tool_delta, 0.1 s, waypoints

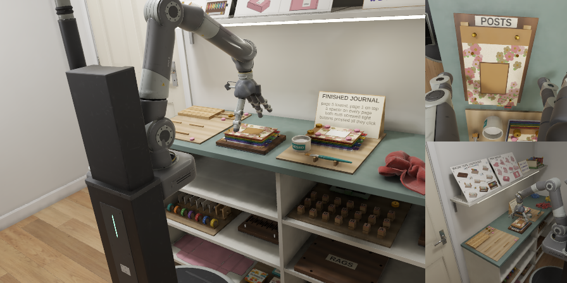R 98 512 1486, 0 100 0, 62 0 79, 152, tips 0 -93 176, 30 122 160, 0 90 179, -30 122 160. Base. Camera 1435, -4 37 93, 99 11 0

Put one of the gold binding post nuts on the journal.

R506502500500500499496t500508500i500503497m500493500r500503497 B500500499
